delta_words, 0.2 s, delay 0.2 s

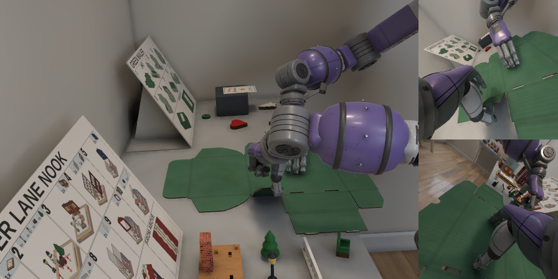R 196 478 926, -2 100 -3, -14 -3 -99, 96, tips 17 -11 123, 21 106 124, 4 106 125, -13 107 122. L 97 445 755, -4 99 14, 24 15 -96, 26, tips 16 -19 106, 16 -76 108, 6 -44 74, -10 -40 66. Base. Camera 1273, -3 40 92, 100 7 0

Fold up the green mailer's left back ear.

R right 2 down 11 away 1 tipaway 1 tipright 1t499503500i500500500m500500501r500500500 L left 1 down 17 near 19 tipaway 5 tipleft 1 open 1t500502501m500500499r500500500 B500500500
